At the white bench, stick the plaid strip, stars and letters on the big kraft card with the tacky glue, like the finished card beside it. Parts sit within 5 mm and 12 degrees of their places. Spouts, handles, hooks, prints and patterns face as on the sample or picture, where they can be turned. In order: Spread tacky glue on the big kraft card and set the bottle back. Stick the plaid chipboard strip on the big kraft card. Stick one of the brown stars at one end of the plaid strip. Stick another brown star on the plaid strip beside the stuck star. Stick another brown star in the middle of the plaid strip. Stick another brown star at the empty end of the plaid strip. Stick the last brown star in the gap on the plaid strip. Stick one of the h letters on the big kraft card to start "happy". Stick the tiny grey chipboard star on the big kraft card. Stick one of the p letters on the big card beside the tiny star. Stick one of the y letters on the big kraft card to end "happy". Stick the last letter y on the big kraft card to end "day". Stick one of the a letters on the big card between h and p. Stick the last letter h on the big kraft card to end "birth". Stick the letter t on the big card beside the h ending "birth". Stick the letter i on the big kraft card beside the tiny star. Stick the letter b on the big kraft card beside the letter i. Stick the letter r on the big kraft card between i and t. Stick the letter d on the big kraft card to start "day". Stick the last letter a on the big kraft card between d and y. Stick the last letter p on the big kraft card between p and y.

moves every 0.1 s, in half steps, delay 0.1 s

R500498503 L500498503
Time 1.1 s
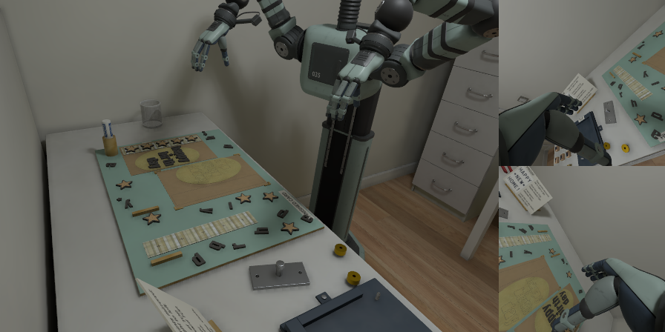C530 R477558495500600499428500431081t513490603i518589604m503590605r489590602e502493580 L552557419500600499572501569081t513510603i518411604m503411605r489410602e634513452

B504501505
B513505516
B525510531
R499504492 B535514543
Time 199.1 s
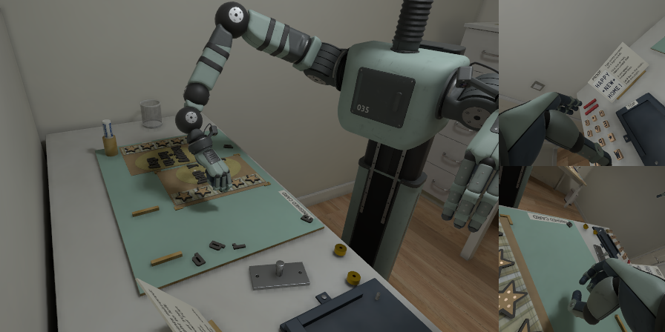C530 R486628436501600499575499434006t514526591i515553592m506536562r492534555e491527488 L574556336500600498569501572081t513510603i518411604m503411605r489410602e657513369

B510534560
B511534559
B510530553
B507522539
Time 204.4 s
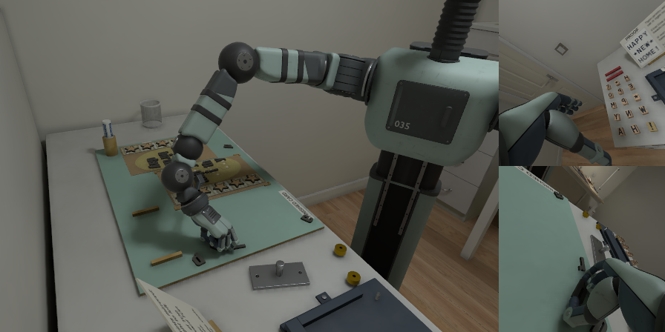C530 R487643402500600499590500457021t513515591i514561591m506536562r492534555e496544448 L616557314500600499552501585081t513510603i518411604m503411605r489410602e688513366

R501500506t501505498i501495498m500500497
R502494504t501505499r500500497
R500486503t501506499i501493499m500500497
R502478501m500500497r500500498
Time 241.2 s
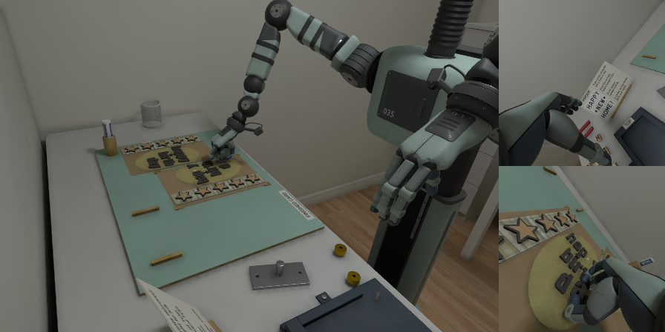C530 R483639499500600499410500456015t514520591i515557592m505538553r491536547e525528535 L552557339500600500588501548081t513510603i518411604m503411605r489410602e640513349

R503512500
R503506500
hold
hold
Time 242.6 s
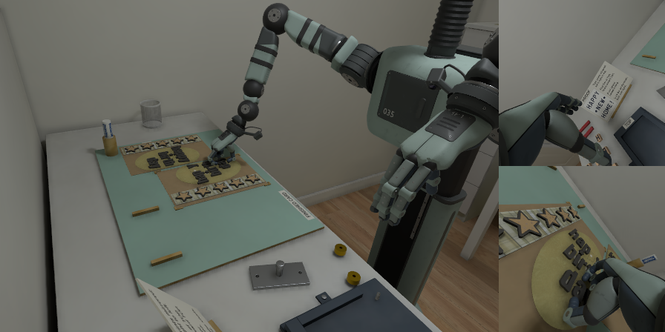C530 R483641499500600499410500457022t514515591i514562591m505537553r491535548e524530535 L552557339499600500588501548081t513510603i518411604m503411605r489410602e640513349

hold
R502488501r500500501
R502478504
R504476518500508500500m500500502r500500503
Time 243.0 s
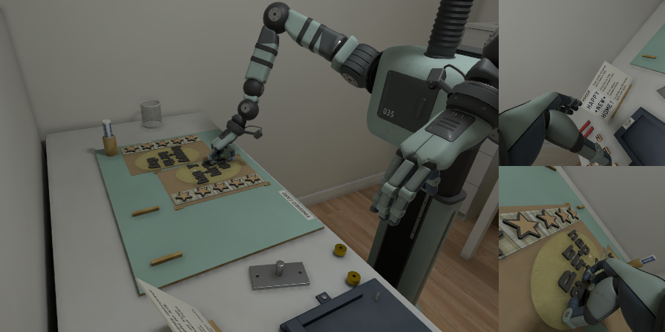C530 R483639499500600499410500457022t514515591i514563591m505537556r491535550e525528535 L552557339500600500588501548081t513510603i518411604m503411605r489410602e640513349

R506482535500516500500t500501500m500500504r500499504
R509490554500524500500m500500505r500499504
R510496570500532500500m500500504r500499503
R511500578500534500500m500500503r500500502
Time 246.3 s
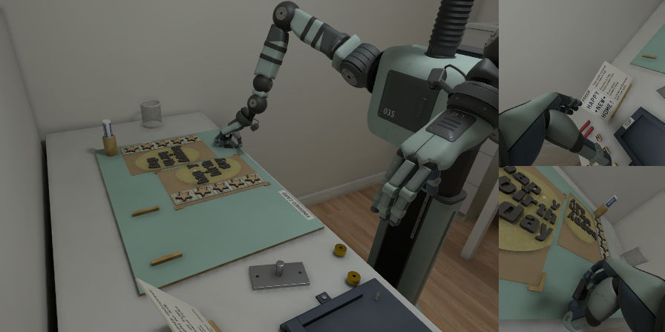C530 R487643531500600499400500506027t513512591i513567591m505537562r491534555e532529547 L552557339499600500588501548081t513510603i518411604m503411605r489410602e640513349

Ri501495500
Ri501495500
Rt500501500i500495500
Rt500497500i500499500
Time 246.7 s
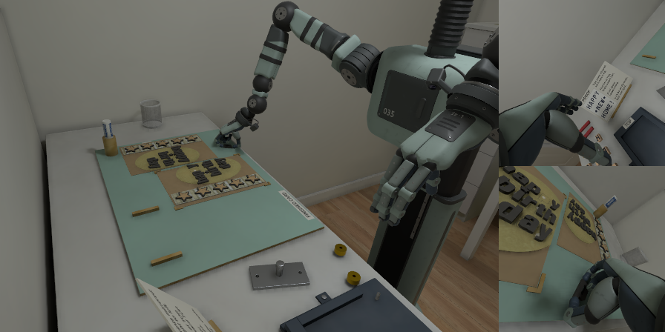C530 R487643531499600499400499506020t513516591i514562591m505537562r491534555e532529547 L552557339500600500588501548081t513510603i518411604m503411605r489410602e640513349

Rt500500499i500498500m500500499
Rt500504499i500496499m500500497r500500497
Rt500506499
R504500501i501494499m500500497
R504494501t501506499i501493499m500500497r500500498
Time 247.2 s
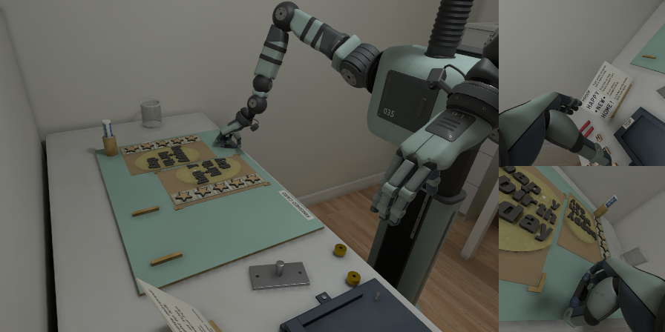C530 R487643531499600499400499506019t513517590i514561591m505537559r491534553e532529547 L552557339499600500588501548081t513510603i518411604m503411605r489410602e640513349

R504488501r500500498
R503478500t501507498m500500497r500500498
R502474501i501493498r500500498
R502476501e508482496
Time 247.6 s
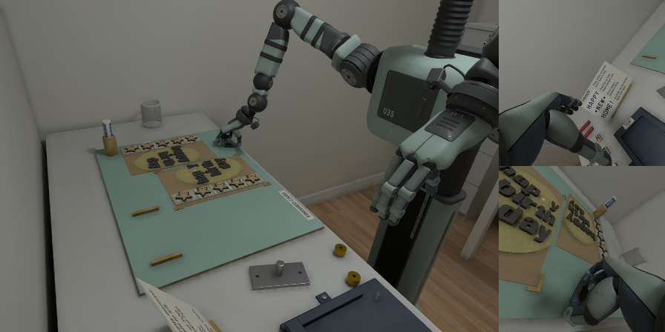C530 R487640531500600499400500506019t514517591i514560592m505537556r491534550e533525545 L552557339500600500588501548081t513510603i518411604m503411605r489410602e640513349

R503482500i501492497m500500498r500501498e507488500
R503490500
hold
Rt500506498m500501499r500501499
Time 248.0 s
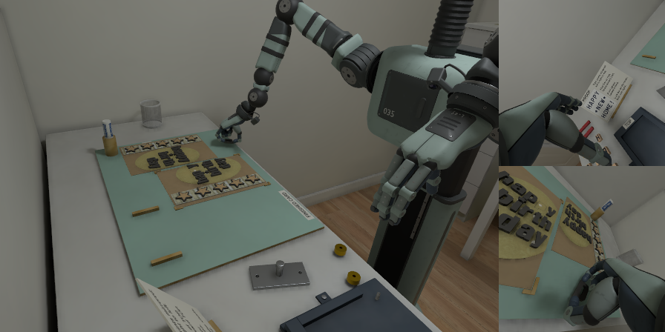C530 R487637531500600499400500506019t514517591i514560592m505537554r491535548e534523545 L552557339499600499588501548081t513510603i518411604m503411605r489410602e640513349

hold
R501498498
R494494488500496500500
R487490475502490501500
R475492453502482501500
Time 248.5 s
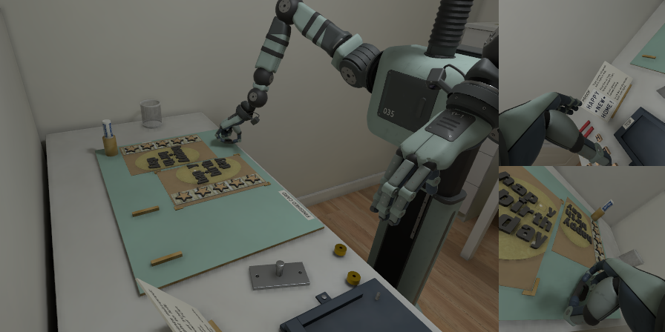C530 R487637530500600499400500505019t514517591i514560592m505538553r491536547e534523545 L552557339500600500588501548081t513510603i518411604m503411605r489410602e640513349

R467496435500476500500
R457498417500470500500
R452500408500466500500
R450500404500466500500
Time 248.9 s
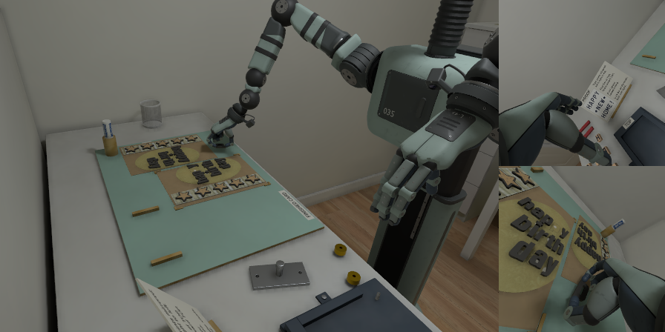C530 R479636516500600500401500487019t514517591i514560592m505538553r491536547e529525540 L552557339500600500588501548081t513510603i518411604m503411605r489410602e640513349

R451498405500466500500
R455498410499468502500
R459498421499472502500
R472502444498480499500
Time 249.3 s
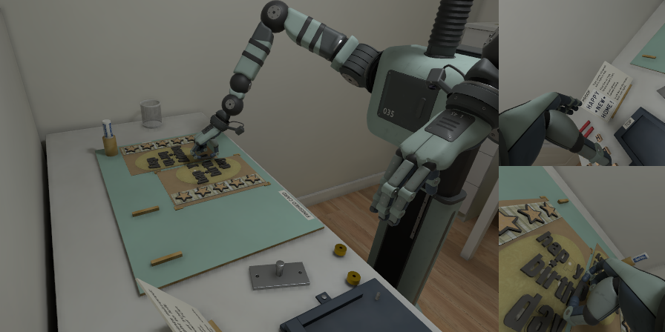C530 R467636494500600500408500460019t514517591i514560592m505538553r491536547e520529525 L552557339500600500588501548081t513510603i518411604m503411605r489410602e640513349

R483508462500486500500
R492514481499492502500
R498518493
R500518500
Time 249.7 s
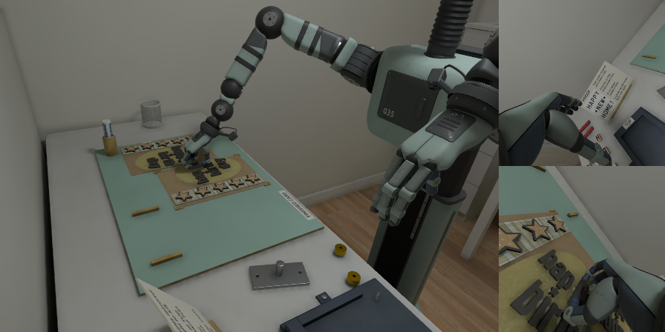C530 R463639486500600499412499452019t514517591i514560592m505538553r491536547e518533521 L552557339499600500588501548081t513510603i518411604m503411605r489410602e640513349

R502512501
R502506501
hold
hold
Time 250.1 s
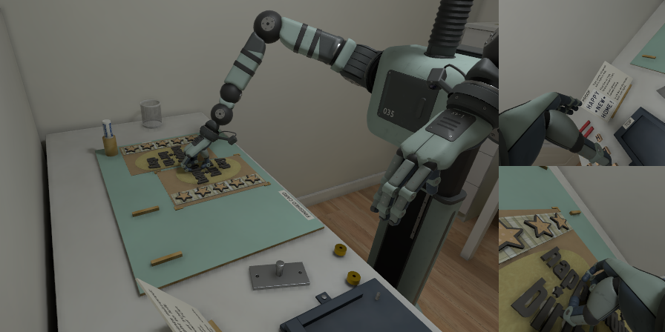C530 R463641486499600499412499452019t514517591i514560592m505538553r491536547e517534520 L552557339499600500588501548081t513510603i518411604m503411605r489410602e640513349

hold
Rt500503499i501496498
Rt500500501i500499500
Rt500499500i500501500
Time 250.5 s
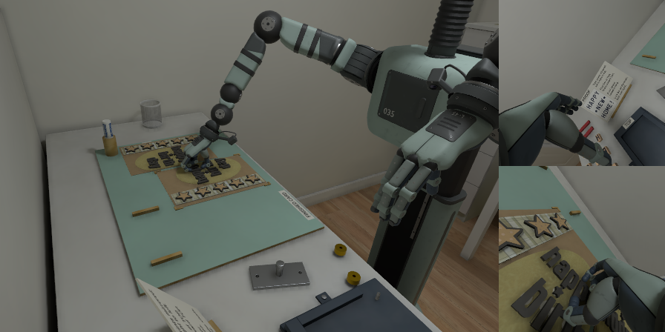C530 R463641486499600499412499452019t514517591i514560592m505538553r491536547e517534520 L552557339499600500588501548081t513510603i518411604m503411605r489410602e640513349

hold
Rt500498500i500502500
Rt500498500i500502500
Rt499495500i499505500
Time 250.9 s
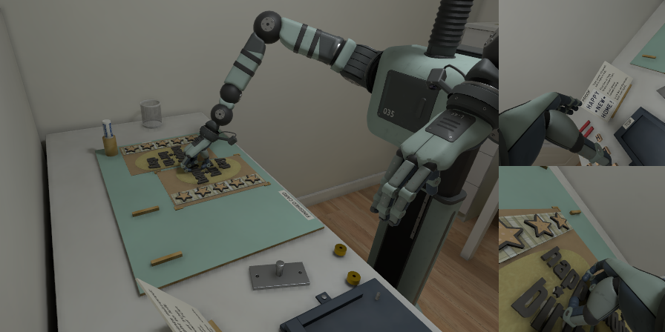C530 R463641486500600499412499452022t514516591i514562592m505538553r491536547e517534520 L552557339500600500588501548081t513510603i518411604m503411605r489410602e640513349

Rt499497500m500500501r500500501
Rt499497500
hold
R502492501t500499500
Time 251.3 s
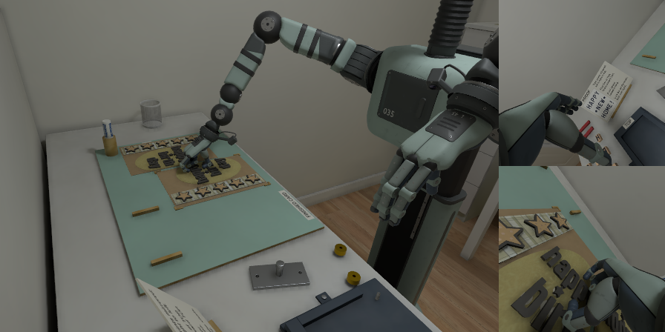C530 R463641486500600499412499452027t513512591i513566592m505538554r491536548e517534520 L552557339499600500588501548081t513510603i518411604m503411605r489410602e640513349

R502482501
R502466501t500501500m500499503r500499502
R502452501m500500505r500499504
R503436500m500500505r500499505e520458513
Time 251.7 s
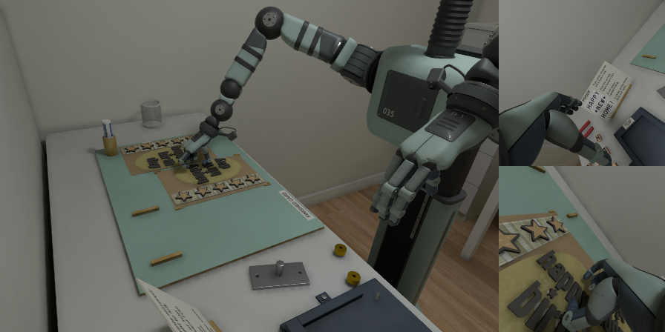C530 R463635486500600499412499452027t513512591i513566592m505537557r491535550e519529521 L552557339500600500588501548081t513510603i518411604m503411605r489410602e640513349

R503420500m500500505r500499504e528450516
R503418502r500499503
R502426504
R504446508m500500501
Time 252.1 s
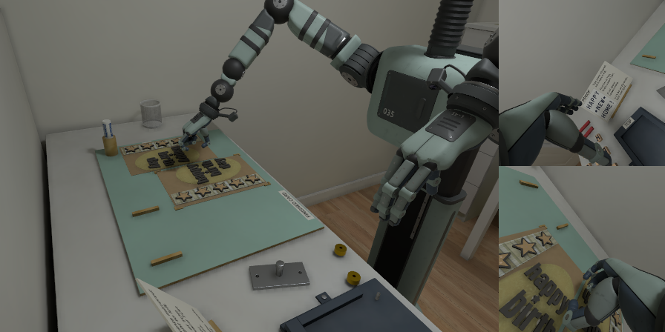C530 R463618486499600499412499452026t513513591i513566592m505537561r491534555e526518525 L552557339499600500588501548081t513510603i518411604m503411605r489410602e640513349

R508468516r500500501
R511488518
R511496518
R508498513
